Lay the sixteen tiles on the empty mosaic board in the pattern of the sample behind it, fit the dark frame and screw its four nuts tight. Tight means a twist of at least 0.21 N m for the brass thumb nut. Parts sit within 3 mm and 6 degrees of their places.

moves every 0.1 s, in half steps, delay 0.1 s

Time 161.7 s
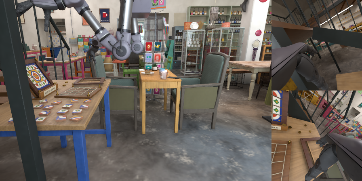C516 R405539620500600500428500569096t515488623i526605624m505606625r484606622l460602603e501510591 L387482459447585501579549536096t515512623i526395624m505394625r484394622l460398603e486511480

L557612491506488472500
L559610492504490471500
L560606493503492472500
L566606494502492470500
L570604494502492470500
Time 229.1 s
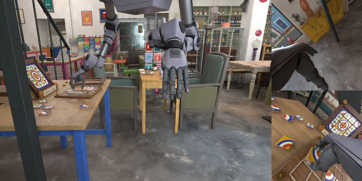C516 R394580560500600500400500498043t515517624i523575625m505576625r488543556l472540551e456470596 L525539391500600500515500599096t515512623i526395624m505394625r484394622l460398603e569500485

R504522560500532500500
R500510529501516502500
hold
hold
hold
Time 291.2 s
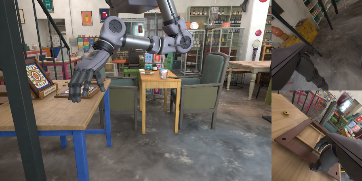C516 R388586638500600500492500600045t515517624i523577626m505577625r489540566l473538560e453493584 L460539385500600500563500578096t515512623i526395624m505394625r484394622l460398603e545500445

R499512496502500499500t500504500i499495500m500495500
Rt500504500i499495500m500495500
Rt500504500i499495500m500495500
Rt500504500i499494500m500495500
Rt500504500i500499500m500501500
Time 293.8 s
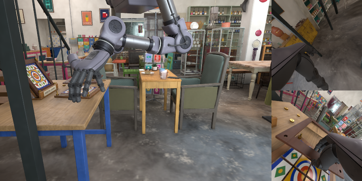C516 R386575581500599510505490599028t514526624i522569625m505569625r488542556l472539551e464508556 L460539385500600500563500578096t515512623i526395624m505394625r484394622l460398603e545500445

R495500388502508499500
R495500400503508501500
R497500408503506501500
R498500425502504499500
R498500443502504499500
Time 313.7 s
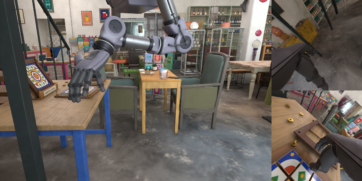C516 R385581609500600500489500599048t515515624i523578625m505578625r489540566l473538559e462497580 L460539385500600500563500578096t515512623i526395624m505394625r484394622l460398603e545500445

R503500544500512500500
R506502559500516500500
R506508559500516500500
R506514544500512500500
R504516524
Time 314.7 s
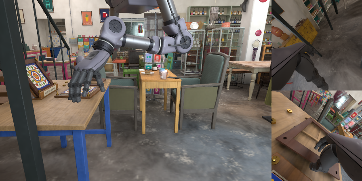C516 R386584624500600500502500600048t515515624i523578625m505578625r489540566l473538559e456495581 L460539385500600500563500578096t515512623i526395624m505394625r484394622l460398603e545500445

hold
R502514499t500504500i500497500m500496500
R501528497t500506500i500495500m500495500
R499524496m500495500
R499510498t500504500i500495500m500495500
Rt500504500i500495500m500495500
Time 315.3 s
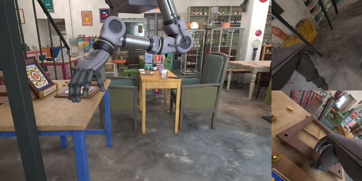C516 R386588623500600500502500600038t515521624i523574625m505573625r489540566l473538559e453497578 L460539385500600500563500578096t515512623i526395624m505394625r484394622l460398603e545500445

Ri500495500m500495500
Rt500504500i500495500m500495500
Rt500499500i500499500m500499500
Rt501514497i500494499m500494498r500500498l500500499
Rt503528491i499487496m500487495r500500497l500500497
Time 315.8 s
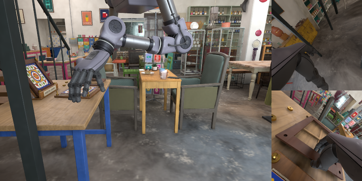C516 R386588623500600500502500600031t515523624i522569626m505569626r489540566l473538559e453497578 L460539385500600500563500578096t515512623i526395624m505394625r484394622l460398603e545500445

R502496499504500499500t504538485i499482494m500482492
R500492500509500499500t504535486i499482494r500500497
R499490498512500499500t504536486i498480494m500481492r500500497l500500498
R498488497513500501500l500500498
R501486497m500480492r500500497l500500498
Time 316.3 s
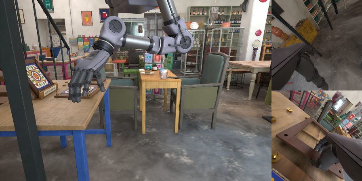C516 R386587623500600507502493600028t514526624i522569626m505569626r489540561l473538555e454498577 L460539385500600500563500578096t515512623i526395624m505394625r484394622l460398603e545500445

R501482497l500500498
R499468488
R498458475502502499500m500480491r500501497l500501498
R499456460
R498460446502502499500
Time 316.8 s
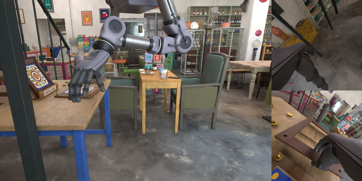C516 R386579618500600508503492600028t514526624i522569626m505569626r488541557l473539553e459496581 L460539385500600500563500578096t515512623i526395624m505394625r484394622l460398603e545500445

R498472432503504501500t506535486r500501499l500501498
R497484416
R499494397502504499500
R498498389502504499500
R495500385502506499500
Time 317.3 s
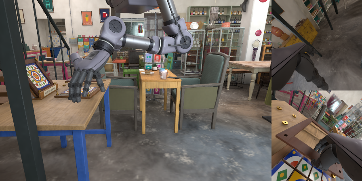C516 R386575596501600509506491599028t515526624i522569626m505569626r488542556l472540551e462502570 L460539385500600500563500578096t515512623i526395624m505394625r484394622l460398603e545500445

R497500380503506501500
R497500380503504501500
R497500384502504499500
R497498391502504499500
R497498401502504499500
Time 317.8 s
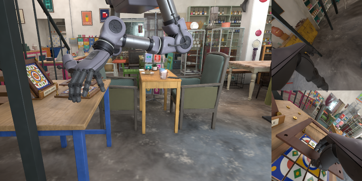C516 R385574565501600510510490599028t515526624i522569626m505569626r488542556l472540551e461510546 L460539385500600500563500578096t515512623i526395624m505394625r484394622l460398603e545500445

R498500415503504501500
R498502429503504501500
R498506443
R500510457502502499500
R499510474
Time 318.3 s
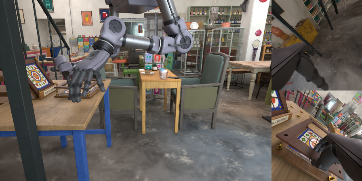C516 R385576548501599511513489599028t515526624i522569626m505569626r488542556l472540551e459510531 L460539385500600500563500578096t515512623i526395624m505394625r484394622l460398603e545500445

R499508488
R499504496
hold
hold
hold
hold
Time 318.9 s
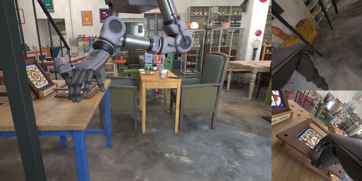C516 R385577546501599511513489599028t515526624i522569626m505569626r488542556l472540551e459510530 L460539385500600500563500578096t515512623i526395624m505394625r484394622l460398603e545500445

R500506500503500501500
R499512498
R499510498
R497506499
R498506501
R501506502
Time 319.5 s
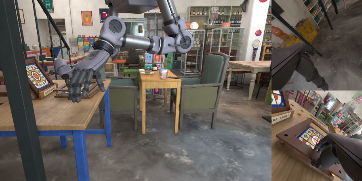C516 R385579546501599511514489598028t515526624i522569626m505569626r488542556l472540551e457510529 L460539385500600500563500578096t515512623i526395624m505394625r484394622l460398603e545500445

R501506502500498500500
R501504502498500501500
R501502502496500501500
R499500503496500501500
hold
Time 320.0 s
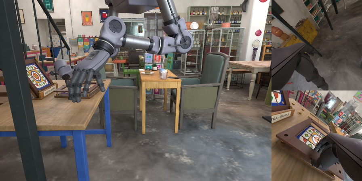C516 R385581546501600508513492599028t515526624i522569626m505569626r488542556l472540551e458510530 L460539385500600500563500578096t515512623i526395624m505394625r484394622l460398603e545500445

R498498501500500500500
hold
R500498500
hold
hold
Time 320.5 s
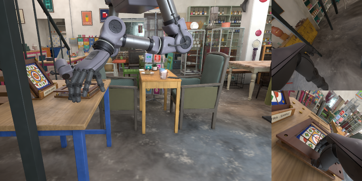C516 R385581546500600507513493599028t515526624i522569626m505569626r488542556l472540551e458510531 L460539385500600500563500578096t515512623i526395624m505394625r484394622l460398603e545500445

R500510500500500500500t503518495i499489497m500489496
R500520500t500501500i500499500m500499500
R500520500t500499500i500501500m500501500
R500510500
R500504500t500500499i500501500m500501500
R500500500i500501500m500501500
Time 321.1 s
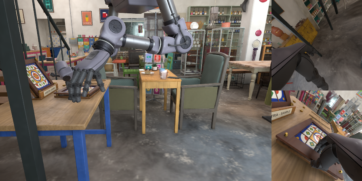C516 R385584546500600507513493599032t515523624i523570626m505571626r488542556l472540551e457510530 L460539385500600500563500578096t515512623i526395624m505394625r484394622l460398603e545500445

R501490502t500496500i500505500m500505500
R506476506498500501500t500492500i501507499m500507499r500499505l500499504
R518456519496500501500t500491500i501507499m500507499l500499505
R531442532494500499500t500495500r500500506l500499506
R538442542493500500500r500499505l500499505
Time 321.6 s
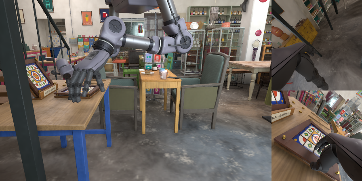C516 R387578548500600505513495599047t515516624i523578625m505578625r489541561l473539555e464511535 L460539385500600500563500578096t515512623i526395624m505394625r484394622l460398603e545500445

R539452541493500500500r500499504
R531470532494500499500r500499503
R518488519l500500501
R506498508i500499500
hold
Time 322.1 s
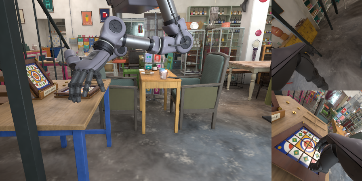C516 R395569556500600501513499599049t515515624i523579625m505579625r489540566l473538559e471510544 L460539385500600500563500578096t515512623i526395624m505394625r484394622l460398603e545500445

hold
hold
R500500500498500501500
hold
hold
hold
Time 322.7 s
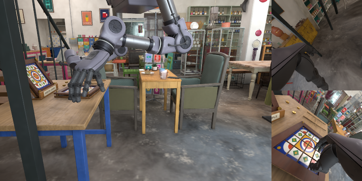C516 R395569556500600500513500599049t515515624i523578625m505579625r489540566l473538559e472510545 L460539385500600500563500578096t515512623i526395624m505394625r484394622l460398603e545500445

hold
B498497504
B493490512
B488482521
B483475530
B479468538
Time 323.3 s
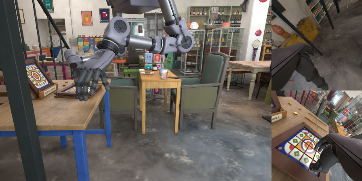C516 R393569558500600500508500600049t515515624i523578625m505579625r489540566l473538559e470510551 L467539391500600500559500581096t515512623i526395624m505394625r484394622l460398603e549500455

B474462546
B471457552
B469451558
B466445565
B464443568
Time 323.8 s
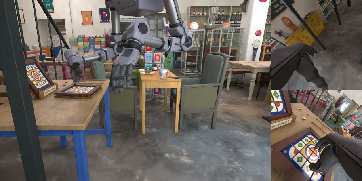C516 R385569564500600500488500599049t515515624i523578625m505579625r489540566l473538559e462510572 L491539414500600500542500591096t515512623i526395624m505394625r484394622l460398603e559500493

B462441571
B462439573
B461437575
B460436575
B461437574
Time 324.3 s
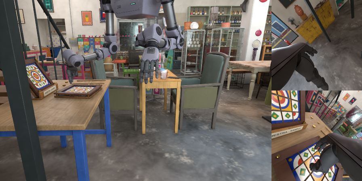C516 R373569570500600500463500593049t515515624i523578625m505579625r489540566l473538559e446510596 L514539452499600500517500599096t515512623i526395624m505394625r484394622l460398603e560500545

B462439572
B464443568
B466447563
B470452557
B472456553
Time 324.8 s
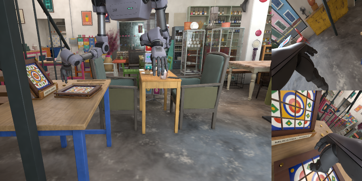C516 R362569572500600500442500582049t515515624i523578625m505579625r489540566l473538559e426510615 L526539491500600500493500600096t515512623i526395624m505394625r484394622l460398603e548500592

B476463545
B480470537
B484477528
B489484520
B494492510
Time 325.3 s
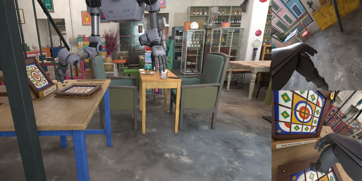C516 R355569572500600500432500574049t515515624i523578625m505579625r489540566l473538559e413510623 L528539512500600500481500598096t515512623i526395624m505394625r484394622l460398603e537500615

hold
hold
hold
hold
R493492512500498500500t500502500i500499500m500498500
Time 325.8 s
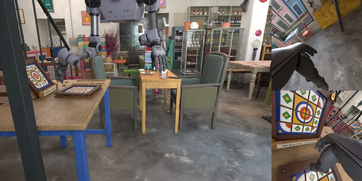C516 R355569571500600500432500573049t515515624i523578625m505579625r489540566l473538559e413510623 L528539512500600500480500598096t515512623i526395624m505394625r484394622l460398603e537500616

R483486526500496500500t500505500i500496500m500495500
R467486551500492500500t501509500m500496499r500500499
R455488573500488500500t500500501i500499500m500499500r500500501
R442492594500484500500t500501500i500499500m500499500
R436496605500482500500t501510498i500494499m500494499r500500499l500500499
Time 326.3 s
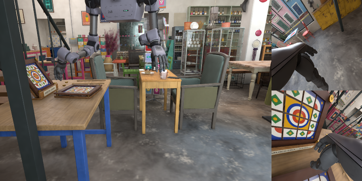C516 R346567586500600500426500567041t515519624i523575625m505575625r489540566l473538559e403505640 L528539512500600500480500598096t515512623i526395624m505394625r484394622l460398603e537500616

R432500610500480500500t500501500i500499500m500499500r500500499l500500501
R430500612500480500500t500505500i500498500m500498500l500499500
R432500610500482500500t499494501i500503501m500502501r500500501l500500501
R432500608500482500500
R432506608500482500500i500501500
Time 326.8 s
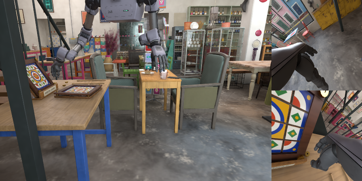C516 R328567614500600500416500554037t515522624i523574625m505573625r489540566l473538560e381480667 L528539512500600500480500598096t515512623i526395624m505394625r484394622l460398603e537500616

R432514610500480500500t500498500m500501500
R430530612500480500500
R432546610500482500500
R437558604500482500500
R442566597500484500500
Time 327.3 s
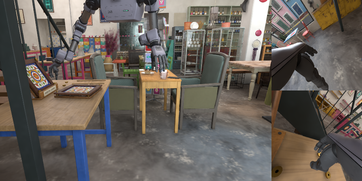C516 R310576642501600500408501539039t515520624i523574625m505574625r489540566l473538560e373468672 L528539512500600500480500598096t515512623i526395624m505394625r484394622l460398603e537500616

R456562578499488503500
R470552552499492503500
R486536529501494502500
R496522508
R500510500
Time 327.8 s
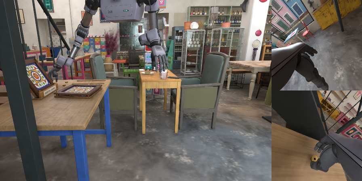C516 R303587654500600500405500532039t515520624i523574625m505574625r489540566l473538560e378478666 L528539512500600500480500598096t515512623i526395624m505394625r484394622l460398603e537500616

hold
hold
hold
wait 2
R506502506
R509506511
